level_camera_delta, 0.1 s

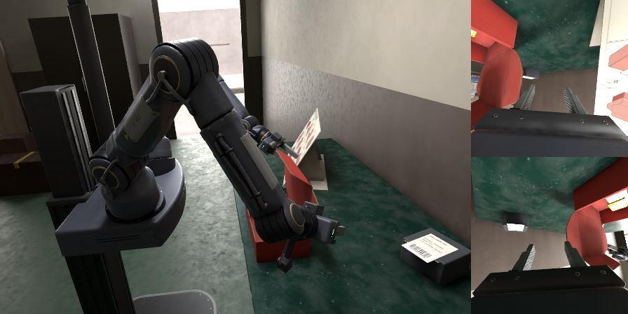R 191 421 587, 59 51 63, -74 3 67, 60. L 193 440 1063, 71 50 -50, 57 0 82, 59. Base. Camera 622, -2 37 93, 100 6 0

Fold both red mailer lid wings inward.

R520509511503505501500 L500500500500500500500 B500500500
